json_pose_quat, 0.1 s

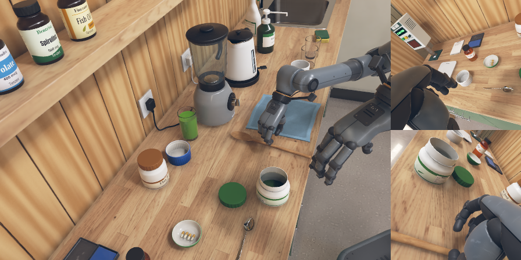R 451 -382 954, -1 0 -100, 92 39 -1, 15, tips 17 25 107, 26 68 109, 6 44 75, -13 40 67. L 524 -14 1235, 0 0 -100, -100 0 0, 96, tips 17 13 122, 29 -106 123, 6 -107 125, -18 -107 121. Camera 905 314 1721, -19 -74 -65, -93 34 -11
{"right": {"position": [0.451, -0.382, 0.954], "rotation": [0.002, -0.554, -0.832, 0.002], "gripper": 0.015, "thumb": [0.017, 0.025, 0.107], "index": [0.026, 0.068, 0.109], "middle": [0.006, 0.044, 0.075], "ring": [-0.013, 0.040, 0.067]}, "left": {"position": [0.524, -0.014, 1.235], "rotation": [0.000, -0.707, 0.707, 0.000], "gripper": 0.096, "thumb": [0.017, 0.013, 0.122], "index": [0.029, -0.106, 0.123], "middle": [0.006, -0.107, 0.125], "ring": [-0.018, -0.107, 0.121]}}

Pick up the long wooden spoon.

{"right": {"position": [0.451, -0.383, 0.938], "rotation": [0.001, -0.554, -0.832, 0.002], "thumb": [0.017, 0.024, 0.107], "index": [0.025, 0.068, 0.109], "ring": [-0.013, 0.040, 0.066]}}
